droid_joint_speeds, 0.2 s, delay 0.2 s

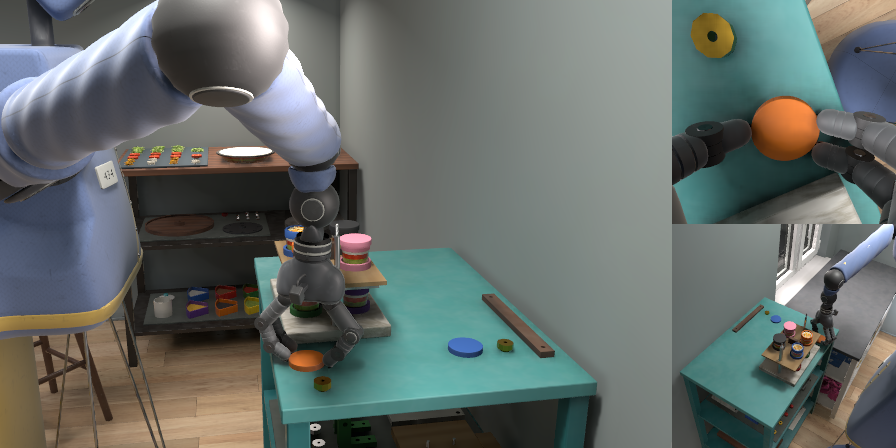R joints 120 51 -127 139 -67 6 16, 502 -267 11, -5 2 -100, -91 40 5, 51, tips 0 -39 163, 15 35 162, -15 35 162. Torso joints 615. Base. Camera 454 -1282 530, 9 96 -27, 100 -9 0

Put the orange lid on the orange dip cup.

[-0.03, 0.01, 0.04, 0.00, -0.03, 0.00, 0.00, 0.77, 0.000, 0.009, 0.019, 0.000, 0.003, -0.004, 0.000, 0.004, -0.004, -0.001, 0.000, 0.000, 0.00]
